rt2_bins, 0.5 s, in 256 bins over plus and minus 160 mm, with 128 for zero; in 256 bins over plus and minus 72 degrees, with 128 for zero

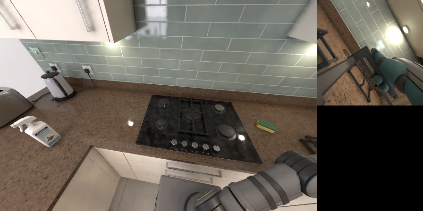R 215 -691 149, -15 -48 -86, 11 -88 47, 0, tips 50 85 63, 18 42 67, 4 40 66. Base. Head 10 43. Camera 21 169 619, 72 13 -68, 17 -98 0

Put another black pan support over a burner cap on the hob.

0 169 213 122 128 127 145 255 128 128 128 128 128 128 128 128 128 128 128 128 128 128
